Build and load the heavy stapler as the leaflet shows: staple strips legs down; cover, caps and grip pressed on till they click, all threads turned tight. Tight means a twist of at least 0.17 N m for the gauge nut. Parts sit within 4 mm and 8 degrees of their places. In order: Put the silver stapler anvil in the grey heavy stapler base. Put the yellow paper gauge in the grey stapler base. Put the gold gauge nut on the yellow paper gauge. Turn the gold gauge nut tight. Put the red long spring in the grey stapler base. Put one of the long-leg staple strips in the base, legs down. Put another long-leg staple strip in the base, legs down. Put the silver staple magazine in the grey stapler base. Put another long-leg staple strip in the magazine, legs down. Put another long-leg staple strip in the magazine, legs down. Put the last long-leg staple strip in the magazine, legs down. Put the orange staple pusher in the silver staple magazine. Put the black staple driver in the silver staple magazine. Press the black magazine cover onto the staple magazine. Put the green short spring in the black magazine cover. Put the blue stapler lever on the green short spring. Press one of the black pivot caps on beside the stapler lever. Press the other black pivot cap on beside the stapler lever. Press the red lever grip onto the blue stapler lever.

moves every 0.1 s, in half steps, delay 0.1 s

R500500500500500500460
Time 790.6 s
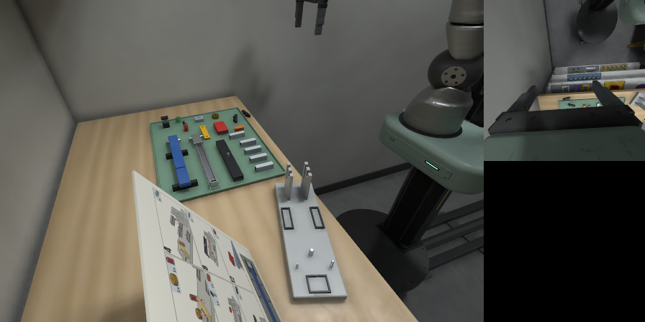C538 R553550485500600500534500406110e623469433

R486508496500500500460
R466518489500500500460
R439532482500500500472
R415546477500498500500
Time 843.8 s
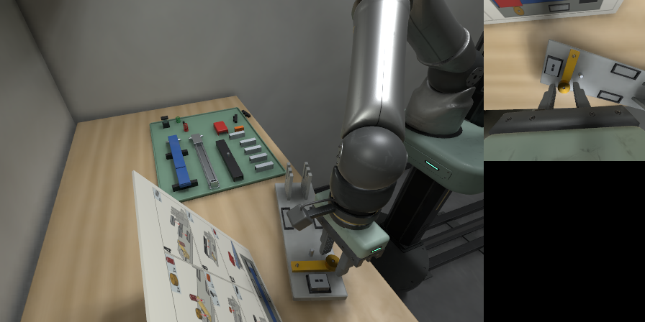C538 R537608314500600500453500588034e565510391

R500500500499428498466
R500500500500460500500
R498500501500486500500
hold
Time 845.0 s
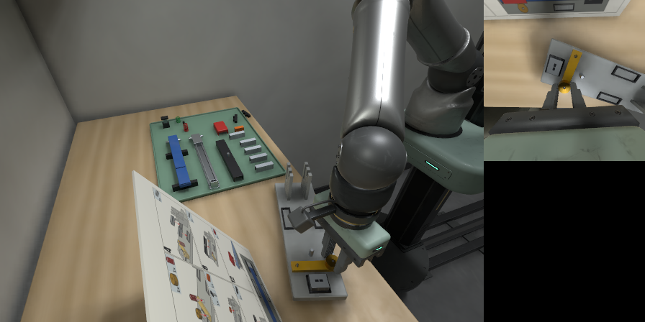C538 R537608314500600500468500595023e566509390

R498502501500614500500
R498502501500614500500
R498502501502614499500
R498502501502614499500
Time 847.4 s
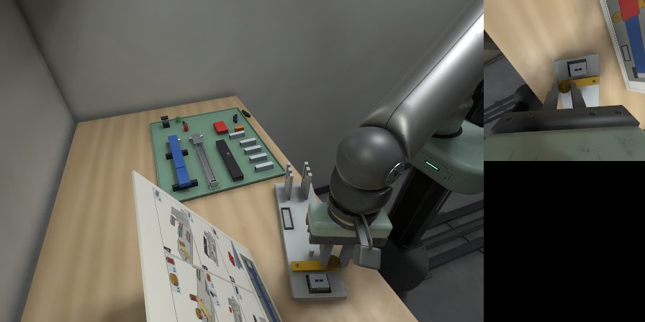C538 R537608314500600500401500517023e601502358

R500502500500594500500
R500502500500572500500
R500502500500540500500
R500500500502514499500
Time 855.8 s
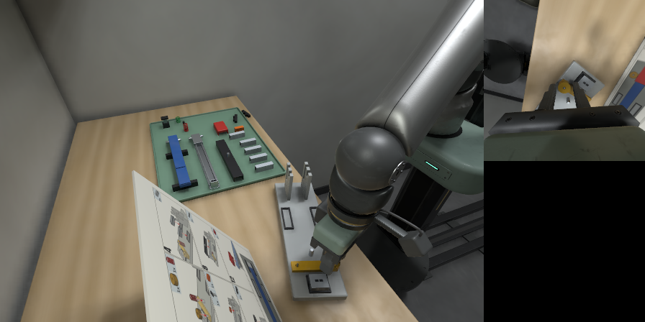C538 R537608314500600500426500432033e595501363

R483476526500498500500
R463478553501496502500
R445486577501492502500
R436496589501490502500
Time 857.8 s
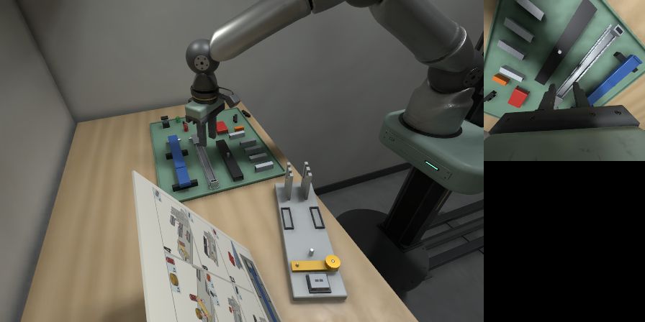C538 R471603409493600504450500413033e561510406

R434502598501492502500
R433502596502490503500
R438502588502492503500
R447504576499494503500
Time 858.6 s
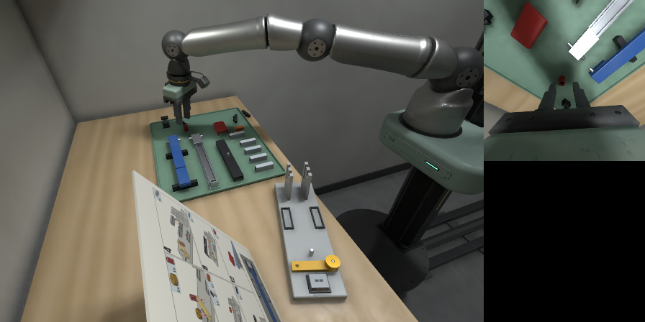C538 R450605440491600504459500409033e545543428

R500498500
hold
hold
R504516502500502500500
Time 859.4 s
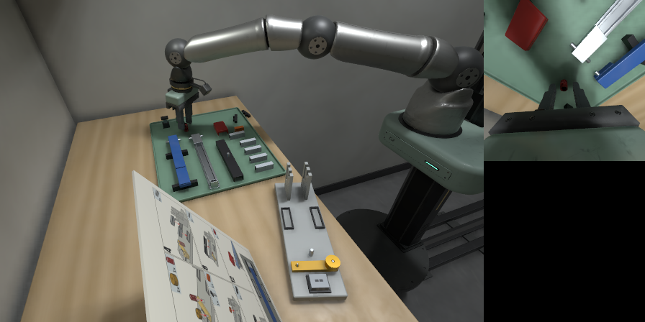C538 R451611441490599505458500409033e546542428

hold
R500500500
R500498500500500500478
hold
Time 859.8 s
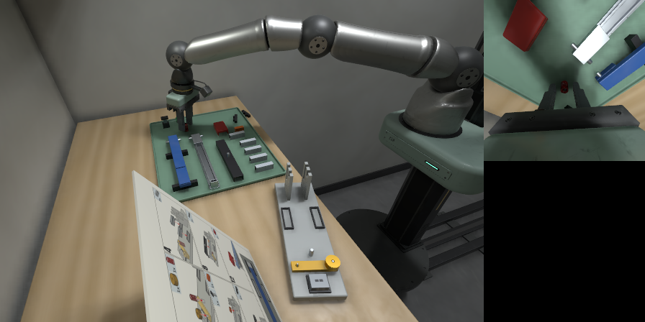C538 R451612441490599505458500409033e546541427

hold
hold
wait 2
R499486498
R502468495
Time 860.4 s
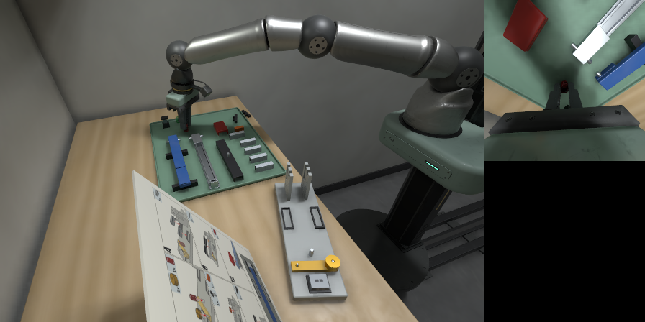C538 R451611441490599505458500409015e546541427

R515452478
R532450452500498500500
R549466424500496500500
R561488405499496498500
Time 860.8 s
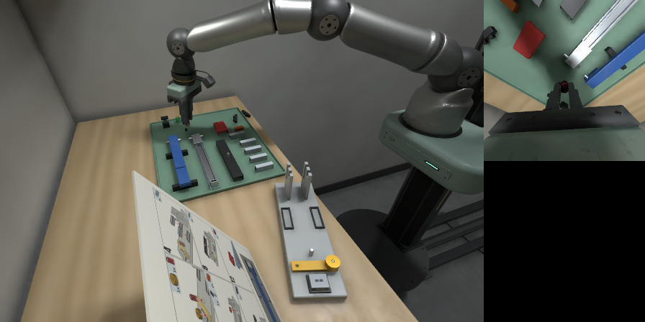C538 R455602433489599505459500409015e549530424

R566498398499496498500
R568498397500494500500
R568500397
R568500397501496497500
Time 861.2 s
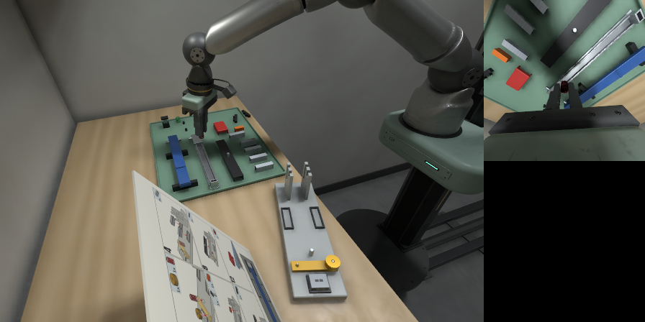C538 R470601411489599504462500408015e559511411

R566500398501496497500
R566500398500496500500
R566500398500496500500
R566500398500496500500
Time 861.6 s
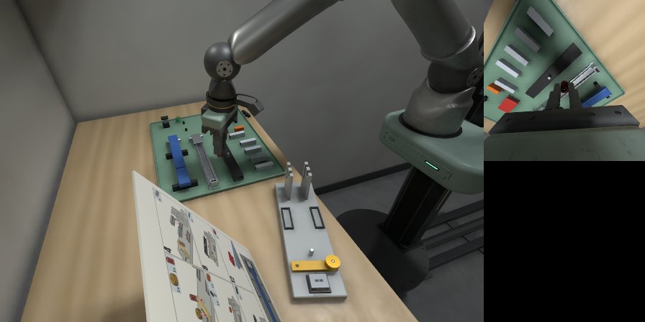C538 R486601385489599504465500406015e571500397

R567502400500496500500
R566500398500496500500
R566500398499494498500
R568500397
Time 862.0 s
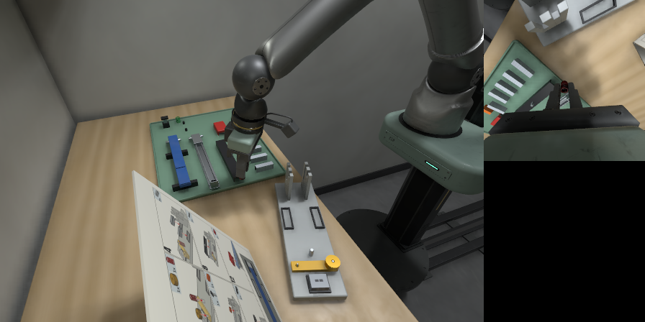C538 R499601366489599504468500405015e578496389

R566500398500496500500
R566500398500496500500
R566500398500496500500
R564500399500496500500
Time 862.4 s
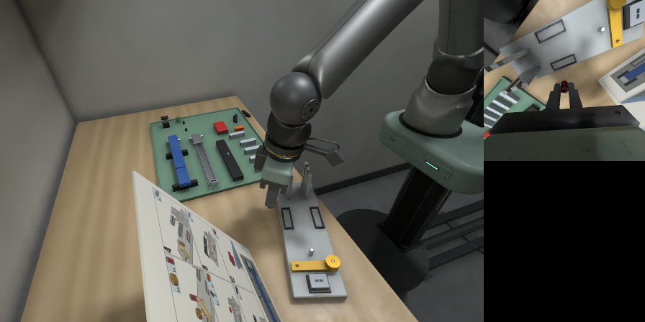C538 R514601343489599504471500404015e586495379

R561502405500496500500
R553506419499496498500
R538510442
R521512465
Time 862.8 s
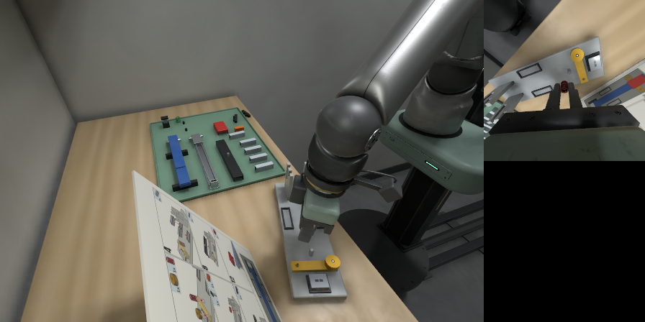C538 R527602324490599503474500404015e593496370

R510508485498498501500
R502502496
R500498500500500500500
hold
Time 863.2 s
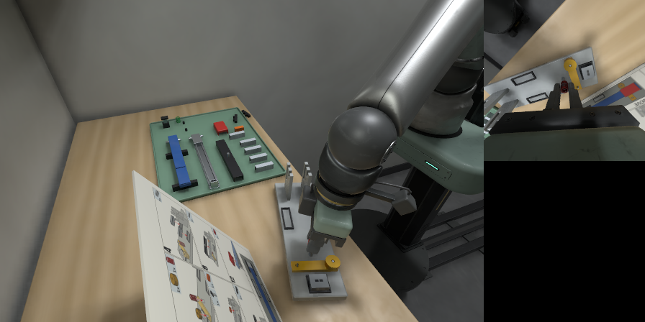C538 R529603320489599502474500403015e594497368

hold
hold
R501502502
R504506502
R504508502
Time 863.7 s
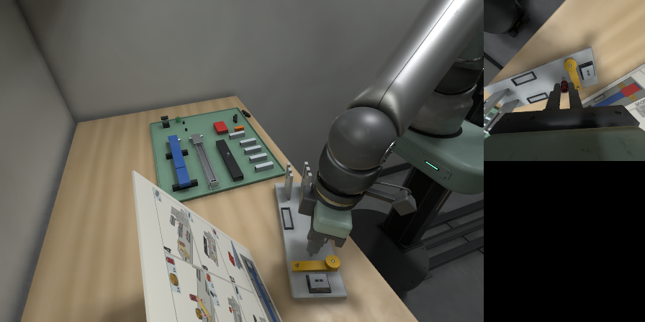C538 R529604321489599503474500403015e594497368

R503508501
R500510500
R500510500
R500510500
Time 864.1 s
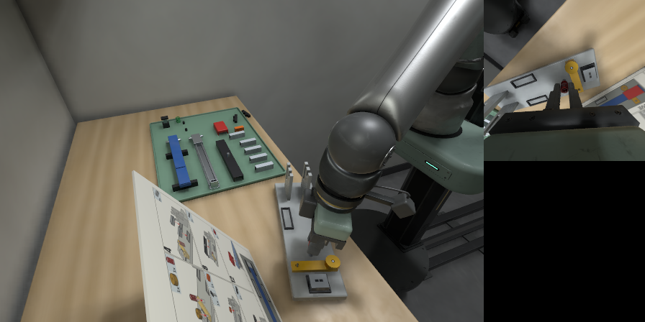C538 R529606321489599503474500403015e594498368

R500510500
R500510500
R500510500
R500508500
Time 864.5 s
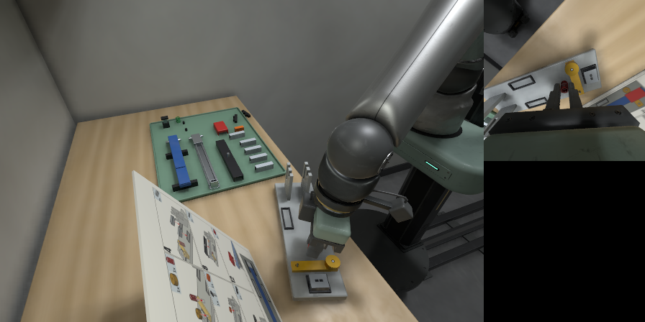C538 R529608321489599503474500403015e593499367

hold
hold
R500502500500500500510
R500502500500500500508
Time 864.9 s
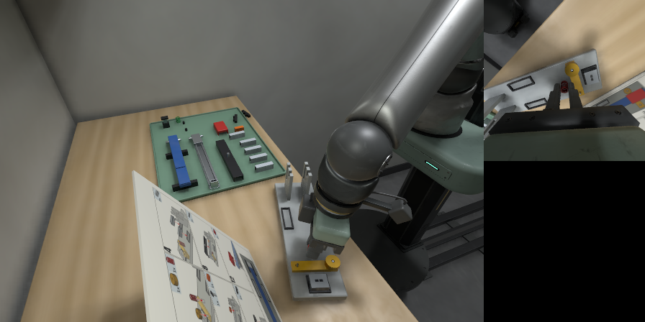C538 R529608321489599503474500403016e593499367

hold
hold
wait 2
R500480500
R499458503500498500500
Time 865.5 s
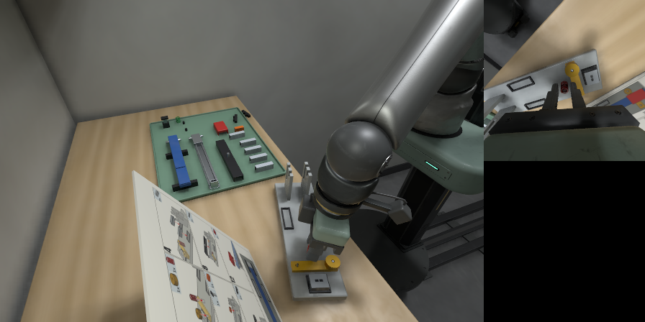C538 R529608321489599503474500403023e593499367

R499434510499492498500
R494420522499486498508
R485426555500480496500
R479448588500478496500
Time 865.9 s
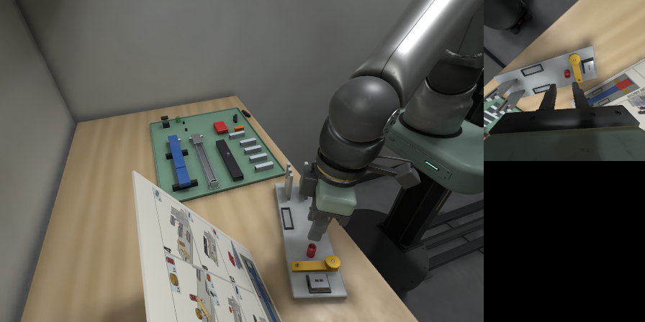C538 R528593325490599501482499402031e595493373

R472474608500478496500
R472492613500478496500
R469500616502478495500
R470500618502478495500
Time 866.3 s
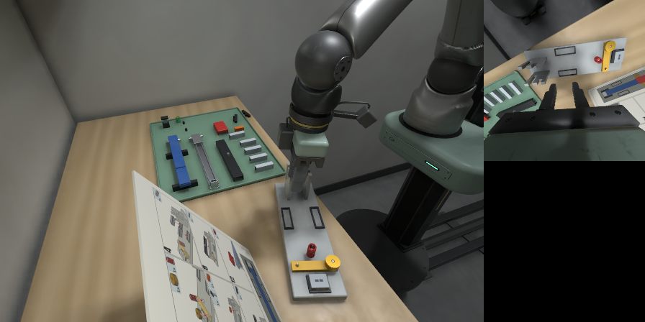C538 R522588348494600500499500400031e594485387

R469500616500478496500
R469504616501478497500
R471520611502478496500
R476540599502478496500
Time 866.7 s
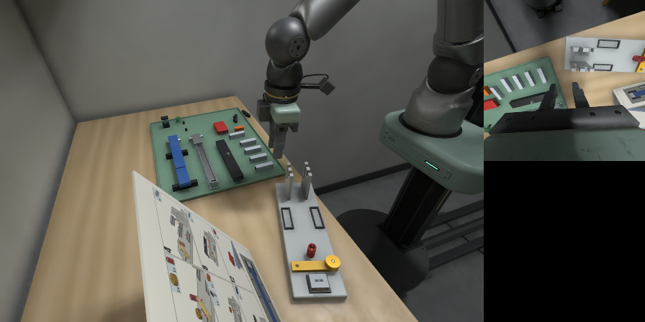C538 R516589374496600499516500401031e591483399

R481564573502478496500
R490578543501482497500
R496568518501488497500
R498544505502492499500
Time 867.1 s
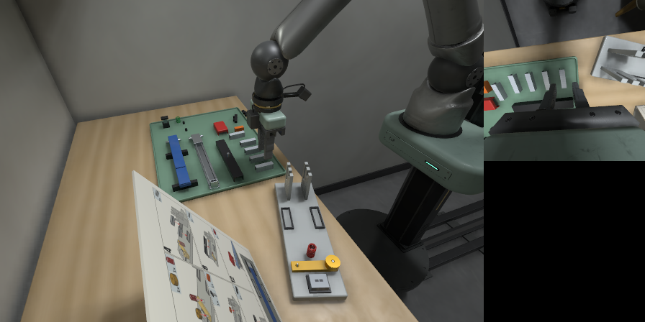C538 R512603388500600500530500405031e582487405

R500520500
R499506498
R500500500
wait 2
R500514500
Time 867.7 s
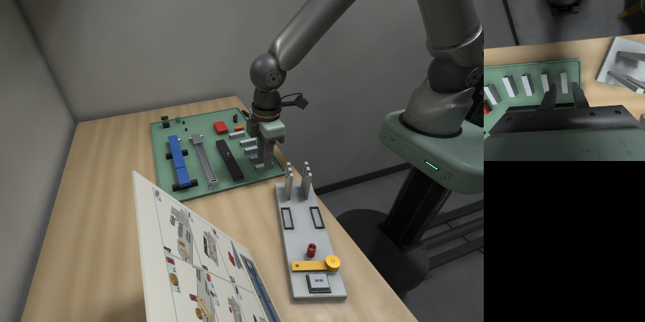C538 R512607388500600500533500405031e579490404

R500526500
R501526502
R501518502
R500510500
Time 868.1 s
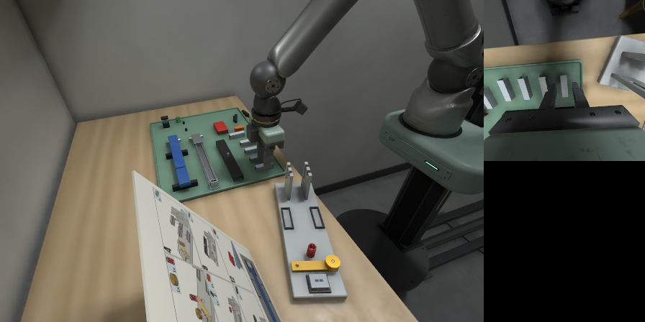C538 R512612388500600500533500405031e577492404

hold
hold
R500500500500500500478
hold
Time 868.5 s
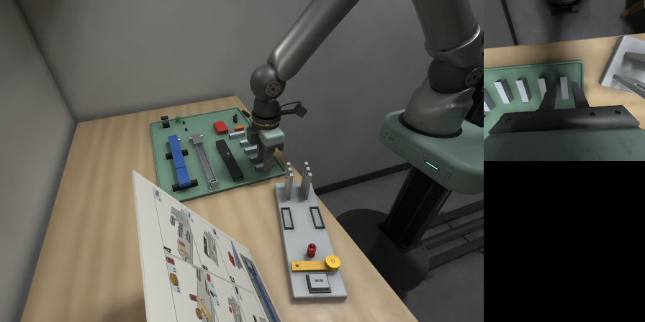C538 R512613388500600500532500405026e577492403

hold
hold
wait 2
R500488500
R500472500500498500500
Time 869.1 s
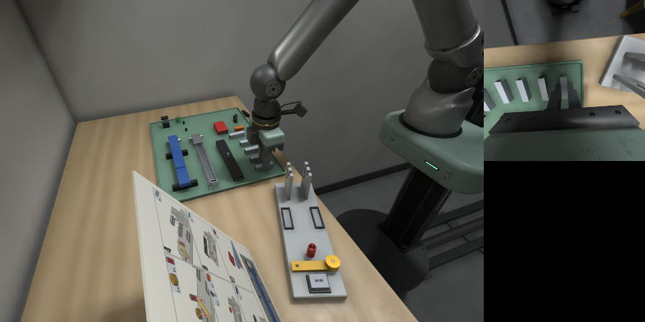C538 R512612388500600500532500405012e577492404

R502446499500486500500
R500422496500474500500
R501400490500462500500
R505390476500454500500
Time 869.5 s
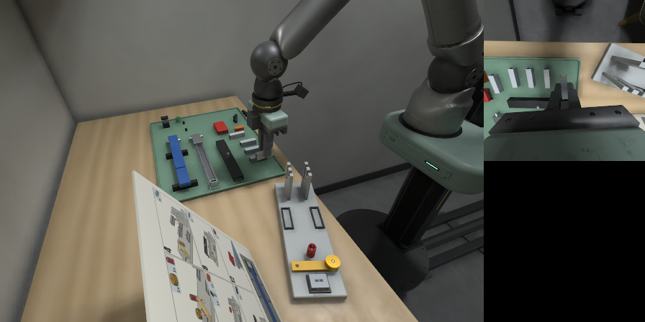C538 R512599388500600500545500411012e582487406

R510400453499452498500
R514422428499452498500
R518458402500452500500
R523488386500452500500
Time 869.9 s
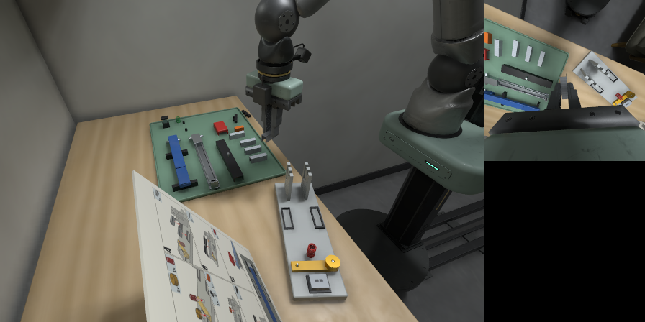C538 R515579375500600500574500433012e590482407

R522508381500452500500
R522522389500452500500
R518556409500452500500
R513588433500454500500
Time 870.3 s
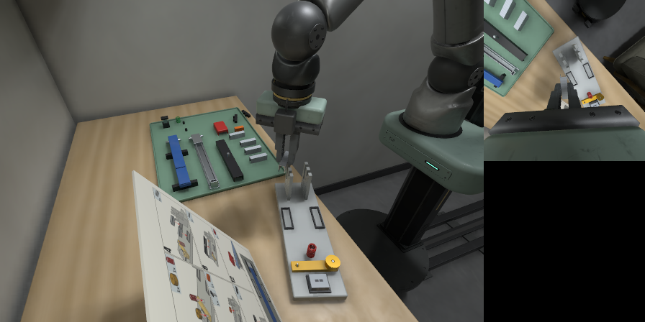C538 R520582350500600500594500465012e588485399

R508600461500456500500
R505594481498462501500
R501572493498474501500
R499546498500484500500
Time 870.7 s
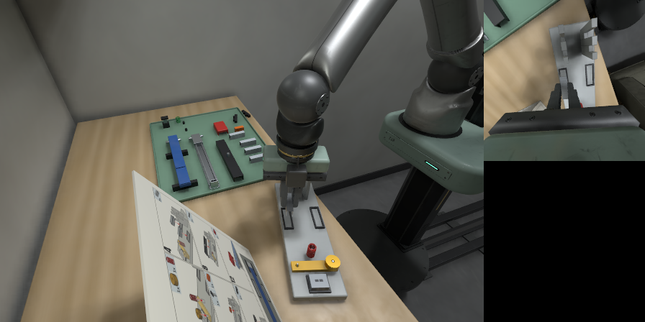C538 R521603343500600500600500495012e579494393

R500520500
hold
hold
R500500500
hold
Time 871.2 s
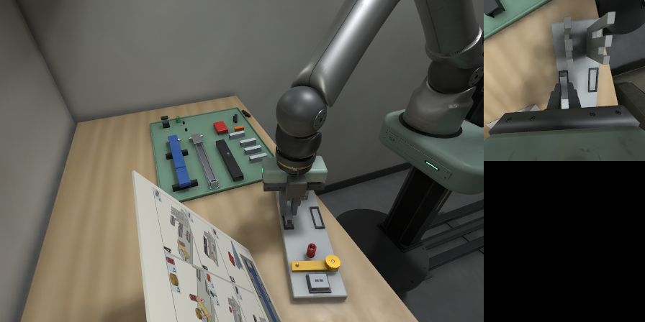C538 R521607343500600500600500500012e577496392

hold
R500504500
R500510500498498501500
R500510500
R500508500
R500508500
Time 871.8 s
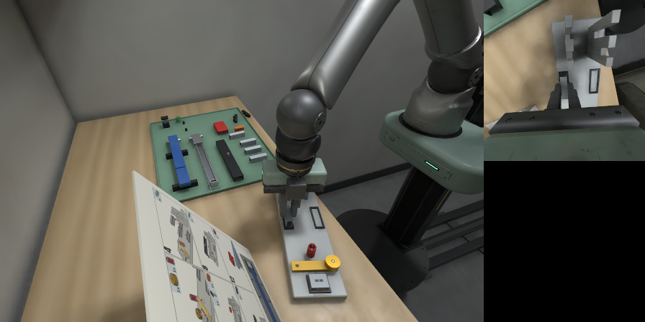C538 R521608343500600499600500501012e576497392

R500508500
hold
hold
R500502500500500500508
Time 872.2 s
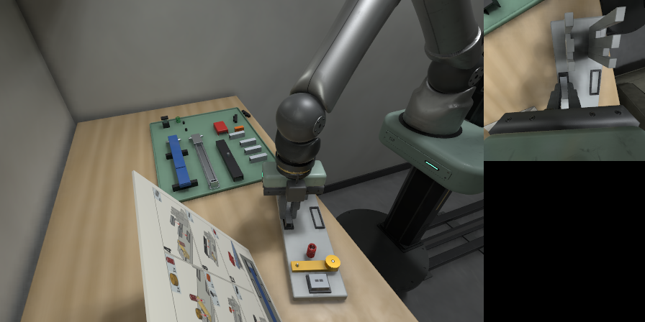C538 R521610343500600499600500501012e576497391

hold
hold
hold
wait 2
R500494500
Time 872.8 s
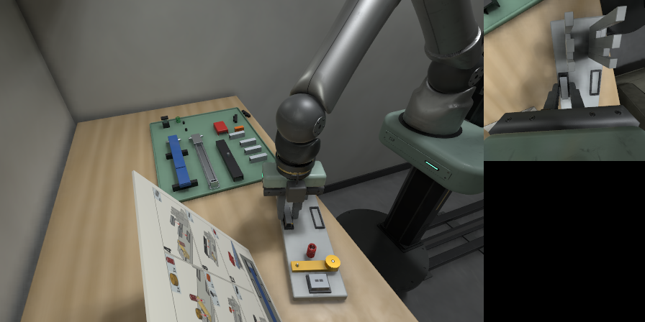C538 R521610343500600499600500501020e576497391

R500486500500502500500
R499466503500512500500
R499442507500524500511
R495422524500536500500
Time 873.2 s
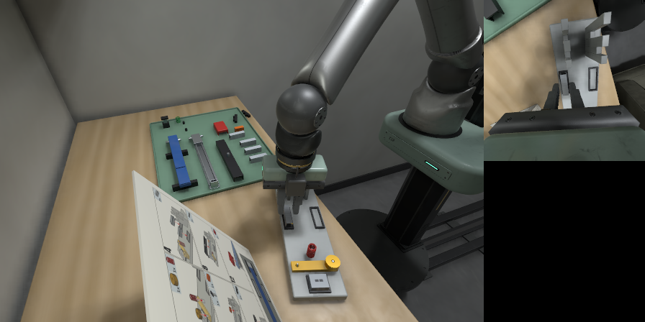C538 R521604343500600499600500494020e577496392

R490414543502544499500
R484436573502548499500
R479468597500550500500
R475490611500550500500
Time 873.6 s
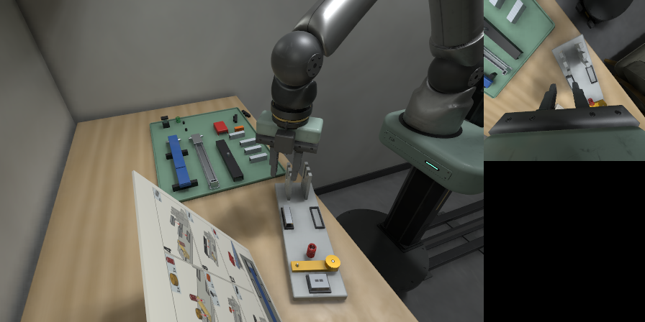C538 R518589355499600500592501461031e585488397

R475498611500550500500
R475500611499550498500
R475506611499550498500
R477524605502550499500
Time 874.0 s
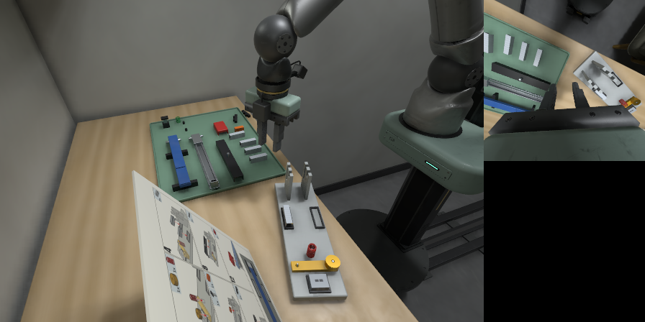C538 R513589380500600499571500429031e587484406

R479546592502548499500
R485566563500544500500
R492574534500538500500
R496560514501526502500
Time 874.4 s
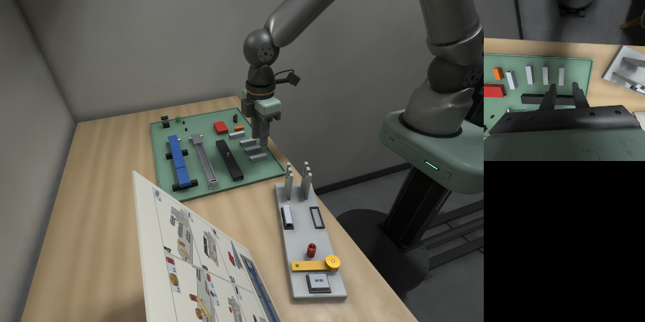C538 R509600397500600500542499409031e582487410

R498540504501514502500
R501520502500506500500
hold
hold
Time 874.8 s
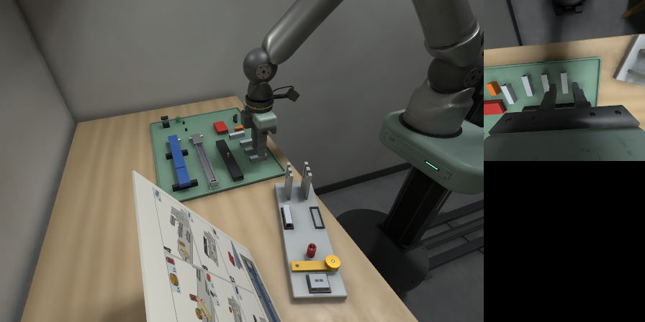C538 R509608398500600500532500405031e577490409

hold
R499512498
R499526498
R501526497
R502518499
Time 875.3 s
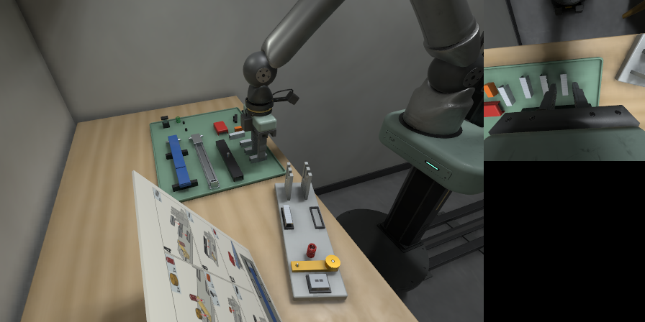C538 R509611398500600500532500405031e575492408

R500510500
hold
hold
R500498500500500500478
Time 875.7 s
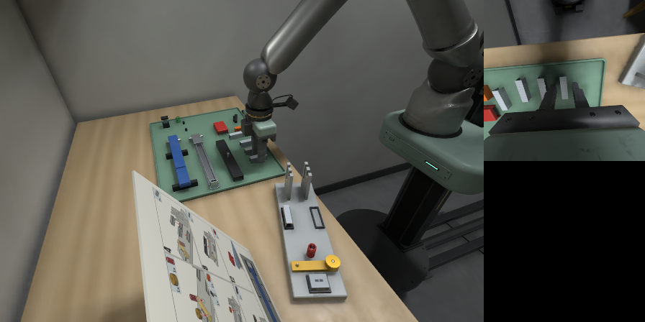C538 R509613398500600500532500405031e575493408

R500500500
hold
hold
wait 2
R500488500
